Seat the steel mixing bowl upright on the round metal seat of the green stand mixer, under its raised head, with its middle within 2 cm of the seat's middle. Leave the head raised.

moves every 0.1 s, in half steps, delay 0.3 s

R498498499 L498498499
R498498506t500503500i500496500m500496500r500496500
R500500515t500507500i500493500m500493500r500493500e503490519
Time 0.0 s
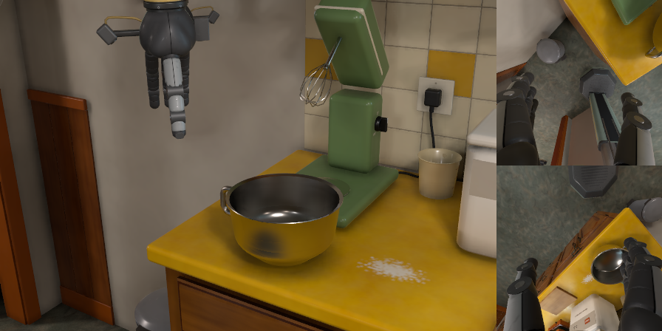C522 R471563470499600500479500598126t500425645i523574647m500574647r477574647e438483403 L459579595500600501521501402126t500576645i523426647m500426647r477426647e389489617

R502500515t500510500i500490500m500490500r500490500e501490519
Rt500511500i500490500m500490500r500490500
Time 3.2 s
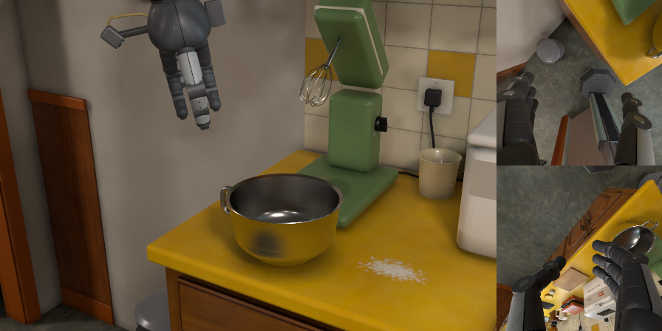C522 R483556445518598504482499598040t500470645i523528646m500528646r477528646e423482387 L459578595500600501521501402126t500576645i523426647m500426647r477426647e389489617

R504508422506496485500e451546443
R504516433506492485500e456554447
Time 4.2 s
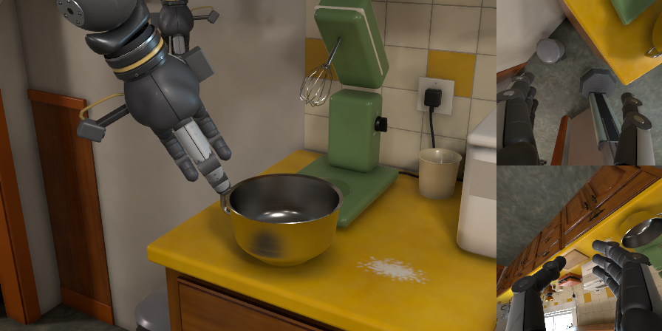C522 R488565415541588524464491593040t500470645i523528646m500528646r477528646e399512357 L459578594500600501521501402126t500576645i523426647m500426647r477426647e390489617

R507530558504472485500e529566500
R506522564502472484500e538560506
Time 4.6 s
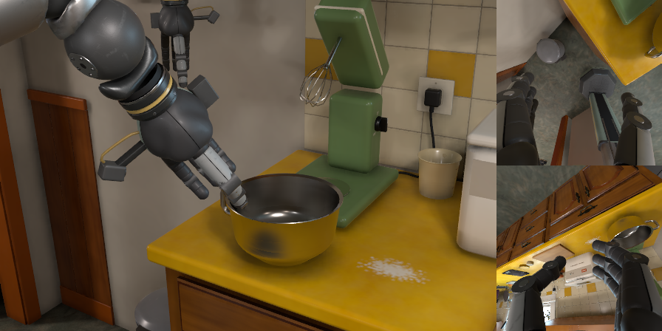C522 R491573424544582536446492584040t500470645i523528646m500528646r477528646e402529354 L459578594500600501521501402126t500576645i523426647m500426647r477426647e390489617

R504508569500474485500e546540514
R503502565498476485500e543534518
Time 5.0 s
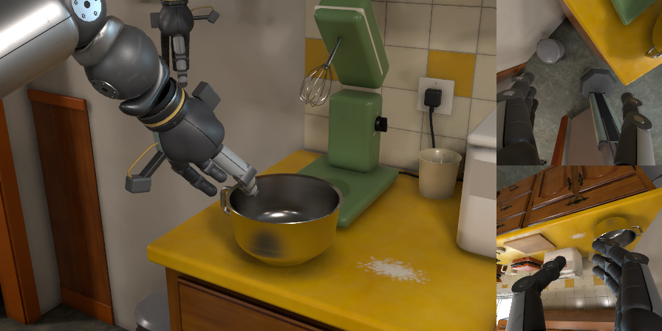C522 R493577439544577546429499571040t500470645i523528646m500528646r477528646e410541356 L459578594500600501521501402126t500576645i523426647m500426647r477426647e390489617

R497498543499484489500e525516513
R497498534498488491500e524512513
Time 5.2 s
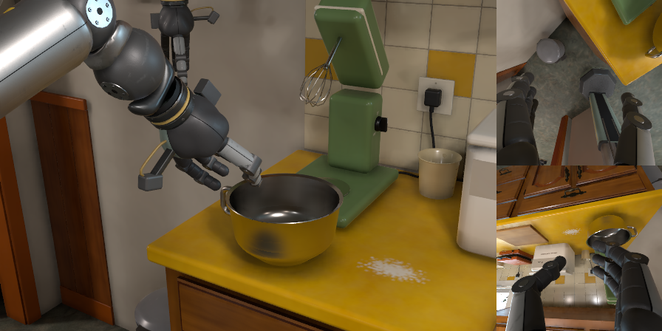C522 R494577446544575549423504564040t500470645i523528646m500528646r477528646e414544357 L459578594500600501521501402126t500576645i523426647m500426647r477426647e389489617

R497496526498490493500e518506509
R496498515
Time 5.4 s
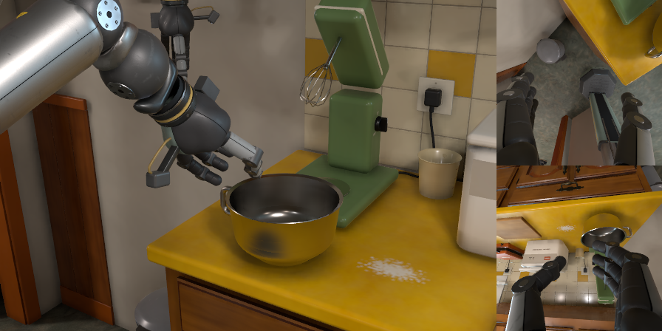C522 R494577451544574552419507558040t500470645i523528646m500528646r477528646e418546359 L459578595500600501521501402126t500576645i523426647m500426647r477426647e389489617

R496498507
hold
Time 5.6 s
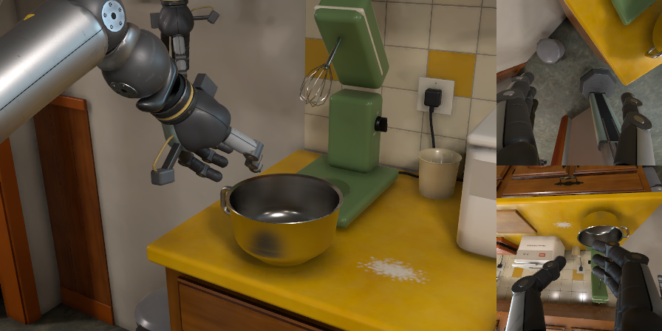C522 R493577455544573553417510555040t500470645i523528646m500528646r477528646e420547360 L459578594500600501521501402126t500576645i523426647m500426647r477426647e389489617

hold
R493506519493494496500
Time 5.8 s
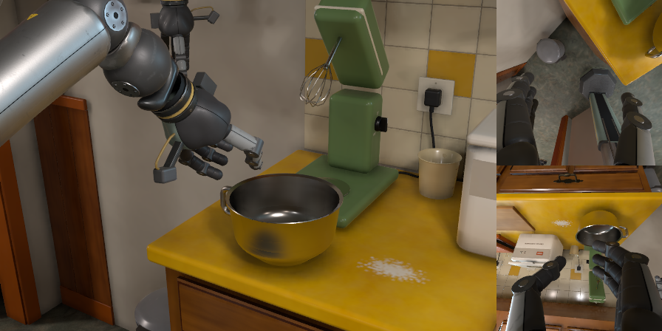C522 R493577456543573553416511553040t500470645i523528646m500528646r477528646e421548361 L459578595500600501521501402126t500576645i523426647m500426647r477426647e389489617

R489512541486488492500e551518532
R488518561480484490500e572512548
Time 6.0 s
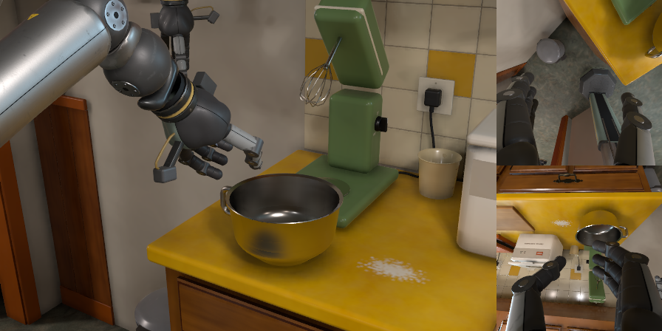C522 R493577456543573553416511553040t500470645i523528646m500528646r477528646e422548361 L459578595500600501521501402126t500576645i523426647m500426647r477426647e389489617

R486522569475484487500e580502557
R482522574473482486500e582492564
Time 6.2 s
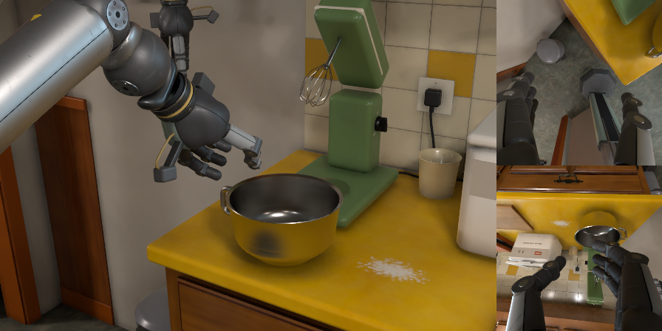C522 R492578459543573552415514550040t500470645i523528646m500528646r477528646e423549362 L459578594500600501521501402126t500576645i523426647m500426647r477426647e389489617

R482522574473482486500e581482569
R483522572473482486500e578470579
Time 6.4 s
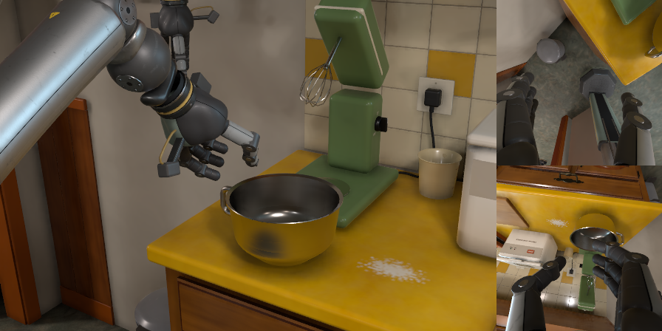C522 R492581465543576549413521544040t500470645i523528646m500528646r477528646e430550367 L459578594500600501521501402126t500576645i523426647m500426647r477426647e390489617

R481526571475482487500e571466583
R483528572475482487500e565456588
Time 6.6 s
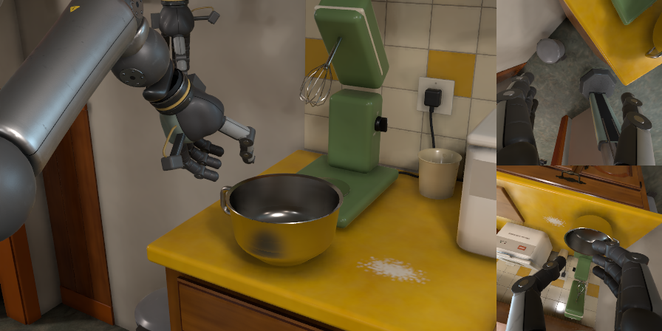C522 R490583473544578544411530535040t500470645i523528646m500528646r477528646e439549374 L459578595500600501521501402126t500576645i523426647m500426647r477426647e389489617

R485532571473482486500e560450593 Le505500497
R488536567473482486500e552448599
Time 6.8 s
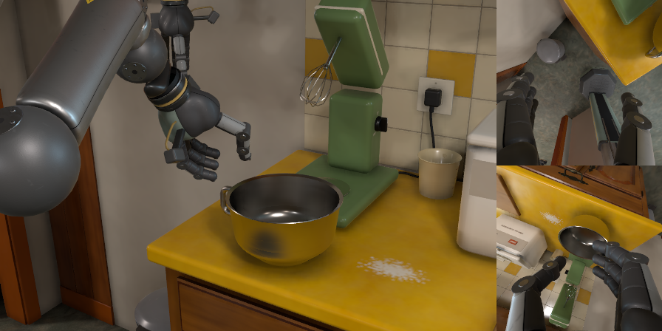C522 R488586481545580539411538525040t500470645i523528646m500528646r477528646e447546382 L459578595500600501521501402126t500576645i523426647m500426647r477426647e389489617

R489540565473482486500e545454603
R490544560474482489500e534456604
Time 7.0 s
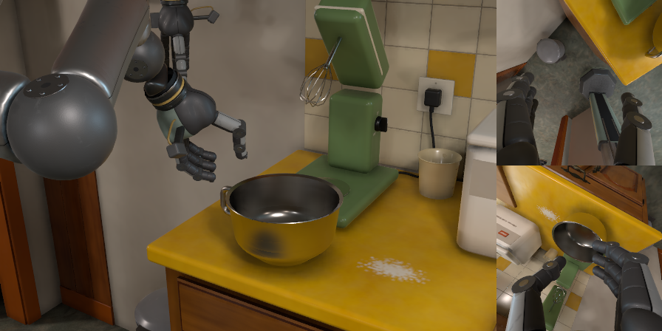C522 R487590489546582534411544516040t500470645i523528646m500528646r477528646e455541391 L459578595500600501521501402126t500576645i523426647m500426647r477426647e389489617

R494550554474482489500e526460604
R499554541476484487500e516462593
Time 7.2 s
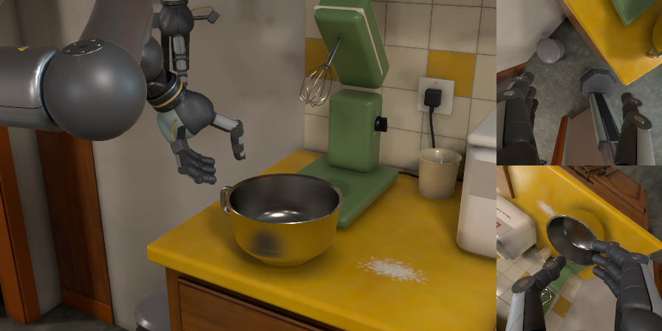C522 R486594496549582529413550504040t500470645i523528646m500528646r477528646e460536402 L459578595500600501521501402126t500576645i523426647m500426647r477426647e389489617

R503556528478484488500e509470575
R505552514484488491500e504480555
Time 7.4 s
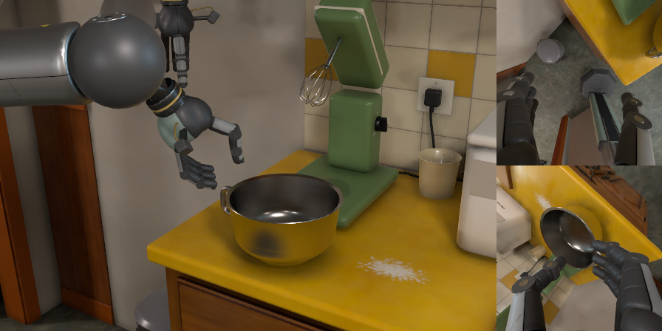C522 R486599502550583524415553493040t500470645i523528646m500528646r477528646e464531413 L459579595500600501521501402126t500576645i523426647m500426647r477426647e389489617

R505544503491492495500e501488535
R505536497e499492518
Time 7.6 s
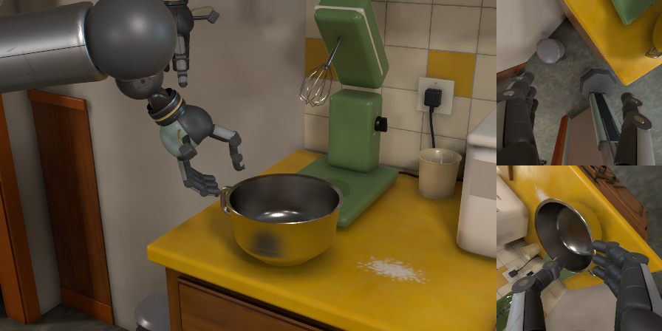C522 R486606506553583520419556484040t500470645i523528646m500528646r477528646e466526423 L459579595500600501521501402126t500576645i523426647m500426647r477426647e389489617

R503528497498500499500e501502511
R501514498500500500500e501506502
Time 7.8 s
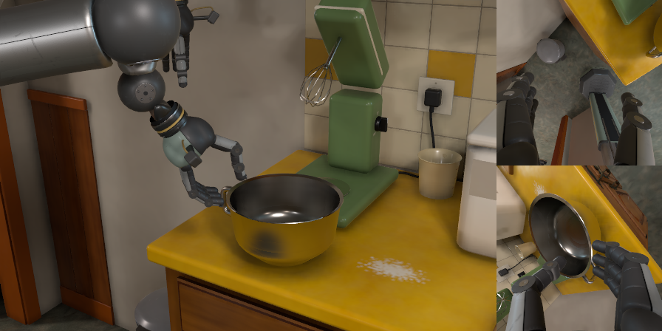C522 R487611508554582517421557477040t500470645i523528646m500528646r477528646e467524430 L459579595500600501521501402126t500576645i523426647m500426647r477426647e389489617

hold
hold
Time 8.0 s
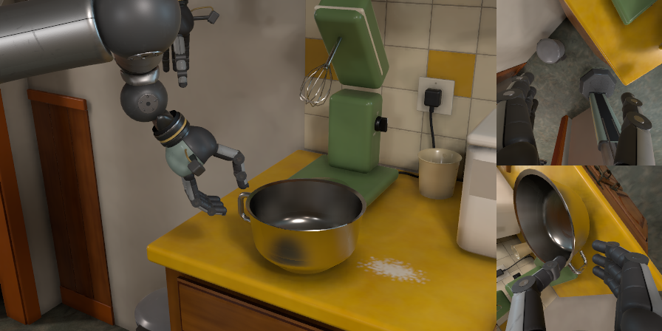C522 R488615508555582517422557476040t500470645i523528646m500528646r477528646e467522432 L459579595500600501521501402126t500576645i523426647m500426647r477426647e389489617

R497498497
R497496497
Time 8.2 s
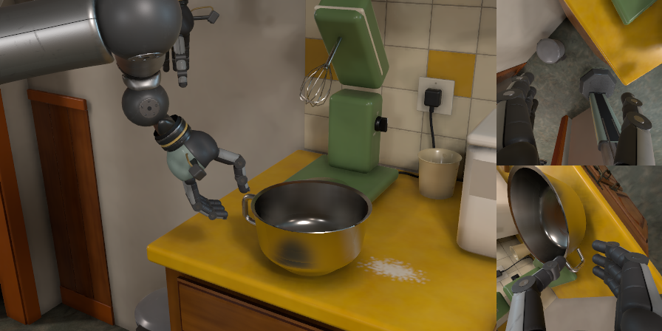C522 R488616508555582517422557476040t500470645i523528646m500528646r477528646e467523433 L459579595500600501521501402126t500576645i523426647m500426647r477426647e389489617

R495478497
R495458497e492462500
R501438490e484436491
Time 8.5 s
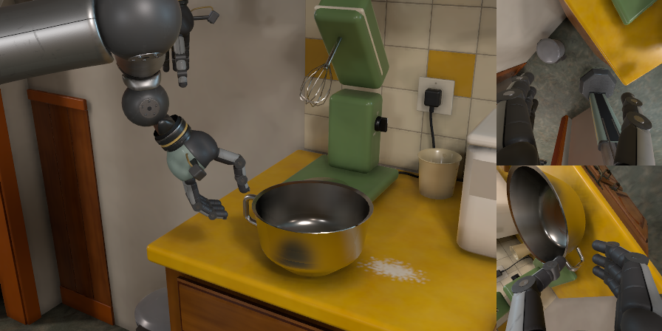C522 R488616508555582517422557476040t500470645i523528646m500528646r477528646e467523433 L459579595500600501521501402126t500576645i523426647m500426647r477426647e389489617

R510434480e480440474
R530454465e485472448
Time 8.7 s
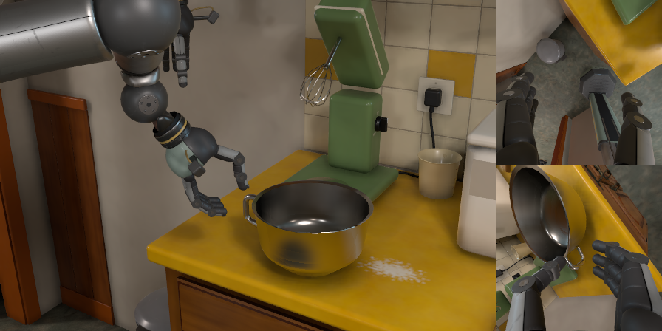C522 R487613508554582517422557476040t500470645i523528646m500528646r477528646e467522433 L459579595500600501521501402126t500576645i523426647m500426647r477426647e389489617

R547484455e492506436
R546518459
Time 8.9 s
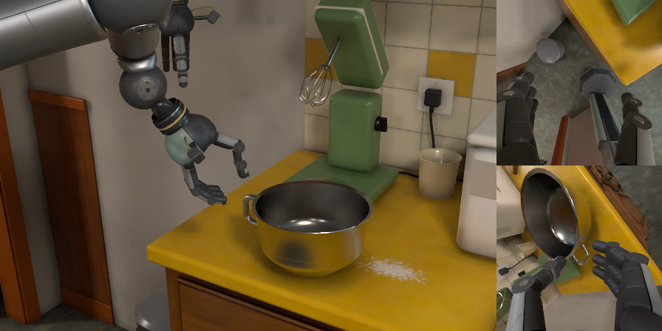C522 R488607507555582517422557476040t500470645i523528646m500528646r477528646e465515432 L459579595500600501521501402126t500576645i523426647m500426647r477426647e389489617

R536540474e508546471
R521548491e511546490
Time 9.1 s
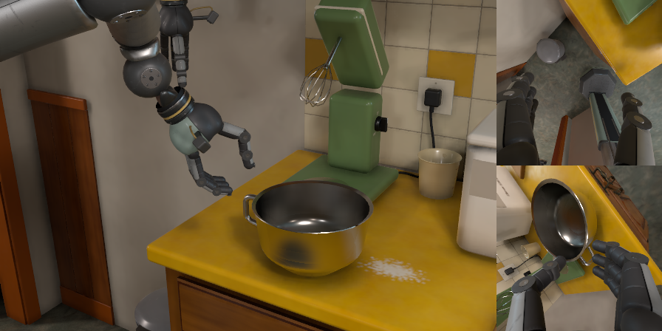C522 R492603503555582517422557476040t500470645i523528646m500528646r477528646e463511427 L459579595500600501521500402126t500576645i523426647m500426647r477426647e389489617

R509544498e510540501
R501536502
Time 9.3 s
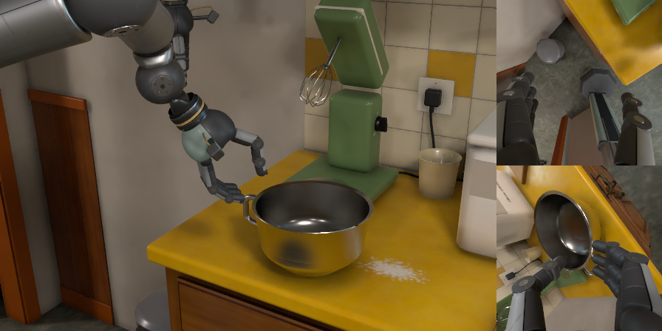C522 R497606499554582517421557476040t500470645i523528646m500528646r477528646e463513421 L459578595500600501521501402126t500576645i523426647m500426647r477426647e389489617

R500528500
R501516498
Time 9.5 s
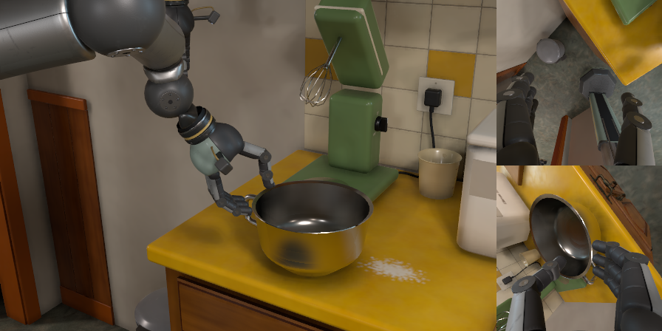C522 R499611498554582517421557476040t500470645i523528646m500528646r477528646e464518419 L460579595500600501521501402126t500576645i523426647m500426647r477426647e389489617

hold
hold
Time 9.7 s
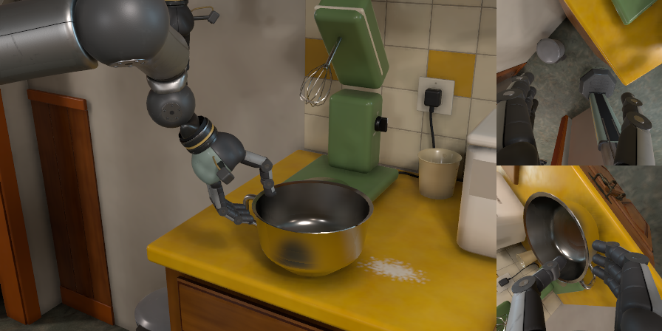C522 R499615499555582517422557476040t500470645i523528646m500528646r477528646e465522420 L459579595500600501521501402126t500576645i523426647m500426647r477426647e389489617

hold
hold
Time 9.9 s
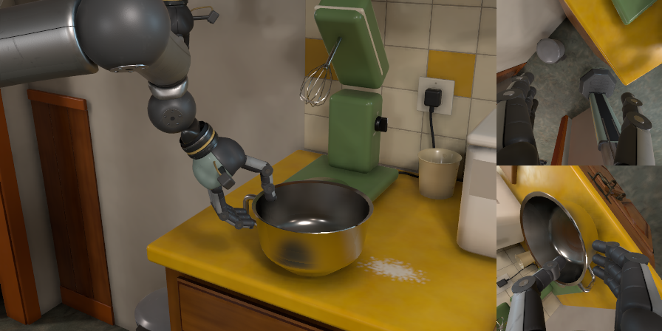C522 R500616499555582517422557476040t500470645i523528646m500528646r477528646e465523420 L459578595500600501521501402126t500576645i523426647m500426647r477426647e389489617

hold
R498496499
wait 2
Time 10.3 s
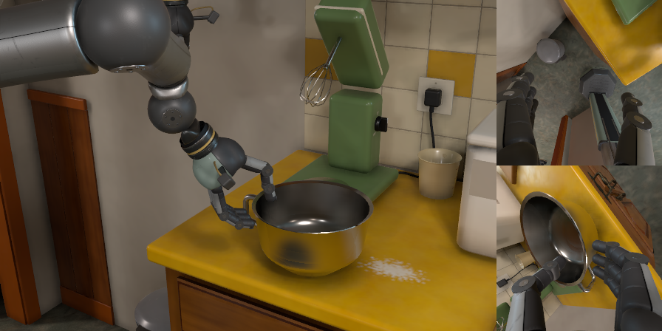C522 R500616499555582517422557476040t500470645i523528646m500528646r477528646e465523420 L459579595500600501521501402126t500576645i523426647m500426647r477426647e389489617

hold
R498516506t500503500i500497500m500497500r500497500
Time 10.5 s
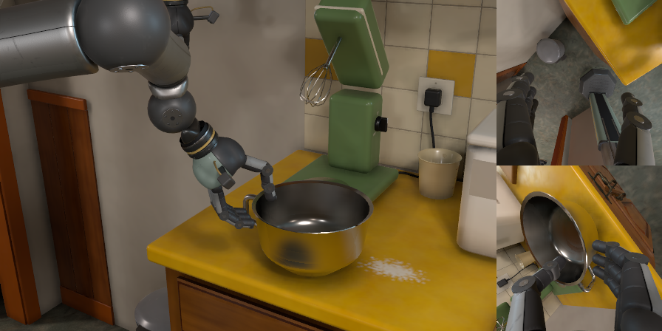C522 R500616499555582517422557476040t500470645i523528646m500528646r477528646e465523420 L459579595500600501521501402126t500576645i523426647m500426647r477426647e389489617

R501534513t500504500i500495500m500495500r500495500
R504544509t500504500
R505544505t500504500i500495500m500495500r500495500
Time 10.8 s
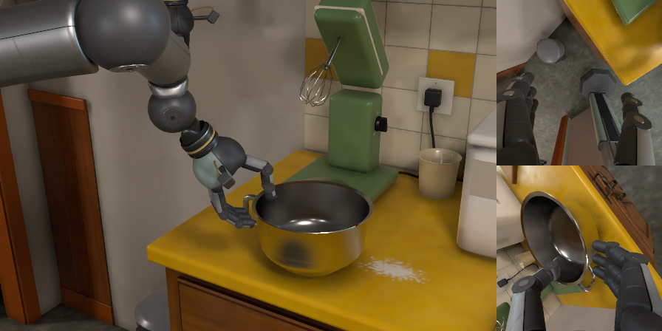C522 R500616499555582517422557476040t500470645i523528646m500528646r477528646e465523420 L459579595500600501521501402126t500576645i523426647m500426647r477426647e389489617

R504542501t500504500i500495500m500495500r500495500
R504538499t500504500i500495500m500495500r500495500
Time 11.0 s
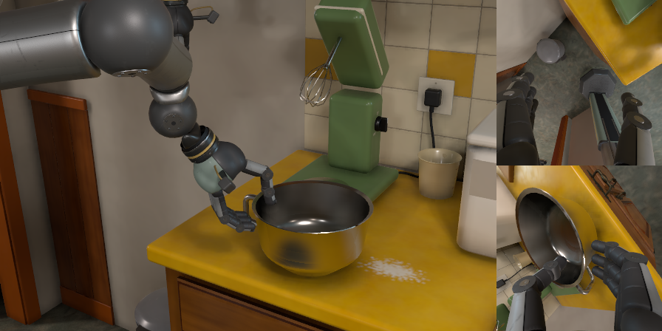C522 R500620500555582517422557476036t500472645i523526646m500526646r477526646e466526422 L459578595500600501521501402126t500576645i523426647m500426647r477426647e389489617

R504530499t500504500i500495500m500495500r500495500
R502526499t500504500i500495500m500495500r500495500
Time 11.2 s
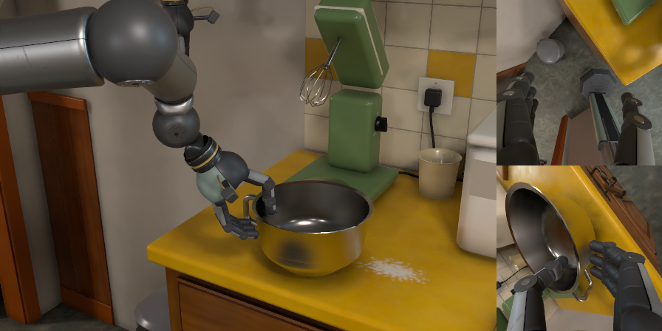C522 R501625501555582517422557476031t500474645i523523646m500523646r477523646e467529423 L459579595500600501521501402126t500576645i523426647m500426647r477426647e389489617

R501522498t500504500i500495500m500495500r500495500
R501516498t500504500i500495500m500495500r500495500e502506507
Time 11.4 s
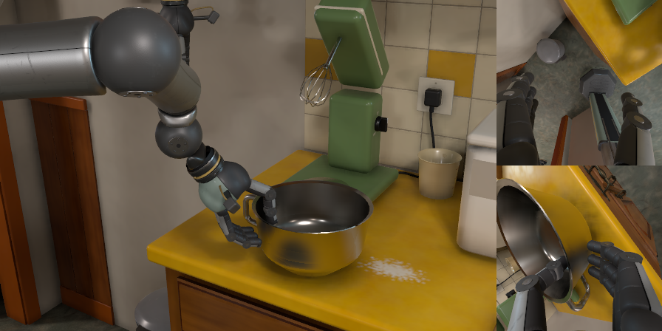C522 R501629501555582517422557476026t500476645i523520646m500520646r477520646e467532424 L459579595500600501521501402126t500576645i523426647m500426647r477426647e389489617

R500508500t500504500i500495500m500495500r500495500
Rt500504500i500495500m500495500r500495500
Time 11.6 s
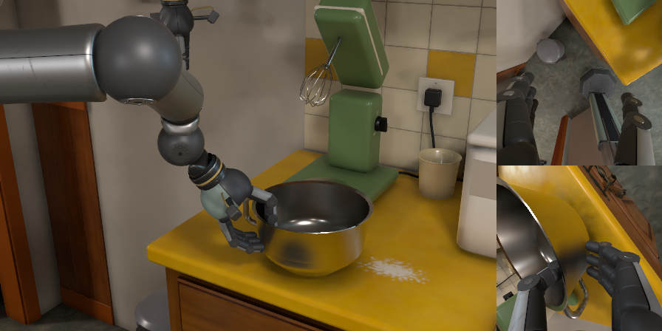C522 R502632501555582517422557476021t500479645i523517646m500517646r477517646e467534424 L459578595500600501521501402126t500576645i523426647m500426647r477426647e389489617

Rt500504500i500495500m500501500r500495500
Rt500504500i500495500r500495500
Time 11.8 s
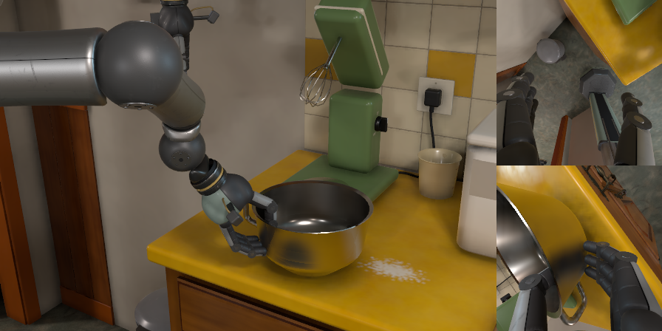C522 R502634501555582517422557476016t500481645i523514646m500515647r477514646e467535425 L459578595500600501521501402126t500576645i523426647m500426647r477426647e389489617

Rt500504501i500495500m500501500r500495500
Rt500504501i500500499r500495500
